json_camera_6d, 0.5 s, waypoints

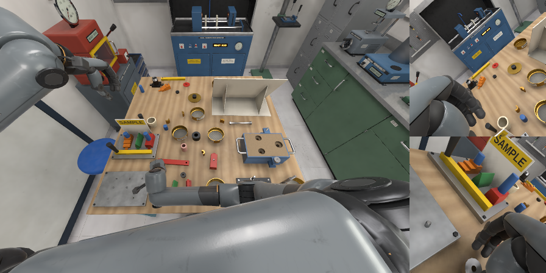R -238 193 718, -1 56 83, -38 -77 51, 45, tips 16 16 124, 26 78 124, 6 78 125, -13 40 66. L -309 -149 454, 0 54 84, -6 84 -54, 26, tips 16 -25 124, 25 -68 124, 6 -68 125, -13 -40 67. Base. Head -11 57. Camera 1584, 0 -55 -84
{"right": {"position": [-0.238, 0.193, 0.718], "rotation": [-0.926, 0.309, -0.216, -0.377, -0.771, 0.513], "gripper": 0.045, "thumb": [0.016, 0.016, 0.124], "index": [0.026, 0.078, 0.124], "middle": [0.006, 0.078, 0.125], "ring": [-0.013, 0.040, 0.066]}, "left": {"position": [-0.309, -0.149, 0.454], "rotation": [0.998, 0.051, -0.033, -0.061, 0.839, -0.541], "gripper": 0.026, "thumb": [0.016, -0.025, 0.124], "index": [0.025, -0.068, 0.124], "middle": [0.006, -0.068, 0.125], "ring": [-0.013, -0.040, 0.067]}, "base": [0.000, 0.000, 0.000], "head": [-0.197, 0.990]}

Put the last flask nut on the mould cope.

{"right": {"position": [-0.237, 0.199, 0.727], "rotation": [-0.926, 0.308, -0.218, -0.377, -0.771, 0.513], "gripper": 0.046, "thumb": [0.016, 0.016, 0.124], "index": [0.026, 0.078, 0.124], "middle": [0.006, 0.078, 0.125], "ring": [-0.013, 0.040, 0.066]}, "left": {"position": [-0.309, -0.150, 0.454], "rotation": [0.998, 0.051, -0.033, -0.061, 0.838, -0.542], "gripper": 0.026, "thumb": [0.017, -0.025, 0.124], "index": [0.025, -0.068, 0.124], "middle": [0.006, -0.068, 0.125], "ring": [-0.013, -0.040, 0.067]}, "base": [0.000, 0.000, 0.000], "head": [-0.195, 0.989]}
